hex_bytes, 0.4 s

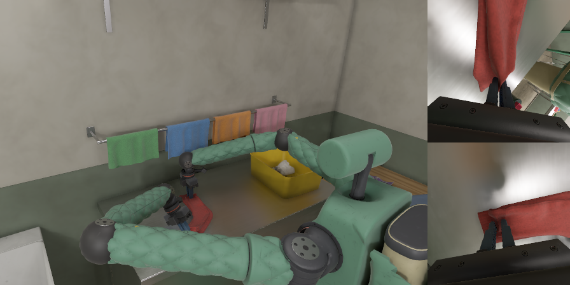R -99 928 1433, 6 100 4, 54 0 -84, 12. L -85 919 1113, 50 84 -21, 77 -54 -34, 5. Base. Camera 948, 1 40 92, 100 -3 0

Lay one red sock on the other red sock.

8047BD8048158017FDCAA7FF8137E8800800800C45800800800
